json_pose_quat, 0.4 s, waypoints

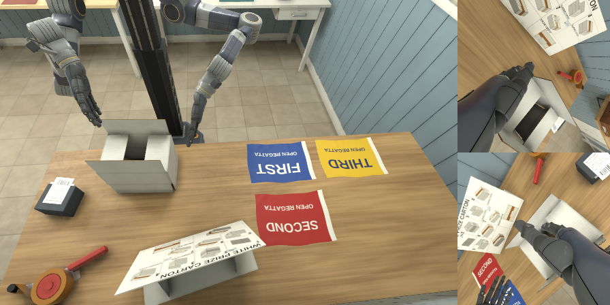R 520 10 1233, 27 90 -34, 50 -43 -75, 41, tips 74 83 87, 25 134 107, 4 144 110, -17 141 102, -39 122 86. L 550 206 1162, 27 -95 -14, -50 -27 82, 30, tips 56 -104 74, 27 -143 97, 4 -153 102, -17 -145 98, -40 -124 84. Base. Camera 1059 351 1745, -54 6 -84, 6 100 3
{"right": {"position": [0.520, 0.010, 1.233], "rotation": [0.513, -0.805, -0.148, -0.260], "gripper": 0.041, "thumb": [0.074, 0.083, 0.087], "index": [0.025, 0.134, 0.107], "middle": [0.004, 0.144, 0.110], "ring": [-0.017, 0.141, 0.102], "little": [-0.039, 0.122, 0.086]}, "left": {"position": [0.550, 0.206, 1.162], "rotation": [0.594, 0.746, -0.119, 0.275], "gripper": 0.030, "thumb": [0.056, -0.104, 0.074], "index": [0.027, -0.143, 0.097], "middle": [0.004, -0.153, 0.102], "ring": [-0.017, -0.145, 0.098], "little": [-0.040, -0.124, 0.084]}, "base": [0.000, 0.000, 0.000]}

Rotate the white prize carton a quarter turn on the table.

{"right": {"position": [0.521, 0.011, 1.234], "gripper": 0.096, "thumb": [0.020, -0.010, 0.124], "index": [0.021, 0.106, 0.125], "middle": [0.004, 0.106, 0.125], "ring": [-0.013, 0.109, 0.121], "little": [-0.029, 0.106, 0.101]}, "left": {"gripper": 0.031, "index": [0.026, -0.143, 0.098], "middle": [0.004, -0.154, 0.101], "ring": [-0.017, -0.144, 0.098], "little": [-0.040, -0.123, 0.085]}}
